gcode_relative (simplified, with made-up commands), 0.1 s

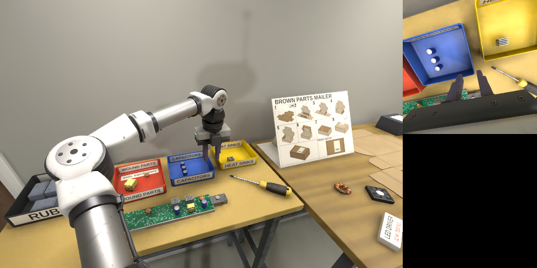R 744 -161 942, 0 0 -100, 4 -100 0, 32. Base. Camera 258 -19 1339, 84 -18 -51, -21 -98 0

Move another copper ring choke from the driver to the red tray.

G91 G1 X-11.6 Y21.5 Z0.6
